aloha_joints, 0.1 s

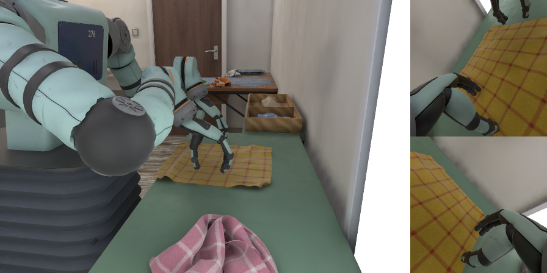R joints 65 35 -71 128 73 -131 144, 400 -43 39, 2 0 -100, 100 -5 2, 46, tips 13 10 105, 18 68 106, 3 68 106. L joints 15 32 -16 141 72 -126 68, 364 179 36, -9 3 -99, -94 34 10, 63, tips 12 -2 105, 18 -77 105, 3 -78 105. Torso joints 223. Base. Camera 489 -668 297, -15 95 -29, 99 15 -1
[0.266, 0.552, -0.287, 2.461, 1.249, -2.197, 1.186, 0.78, 0.012, -0.002, 0.105, 0.018, -0.077, 0.105, 0.003, -0.078, 0.105, 1.127, 0.619, -1.246, 2.234, 1.279, -2.285, 2.519, 0.56, 0.013, 0.010, 0.105, 0.018, 0.068, 0.106, 0.003, 0.068, 0.106, 0.223, 0.000, 0.000, 0.000]

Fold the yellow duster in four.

[0.268, 0.515, -0.286, 2.434, 1.153, -2.178, 1.195, 0.68, 0.012, -0.005, 0.105, 0.018, -0.072, 0.105, 0.003, -0.074, 0.105, 1.126, 0.619, -1.246, 2.232, 1.276, -2.281, 2.515, 0.57, 0.013, 0.010, 0.105, 0.018, 0.068, 0.106, 0.003, 0.068, 0.106, 0.223, 0.000, 0.000, 0.000]
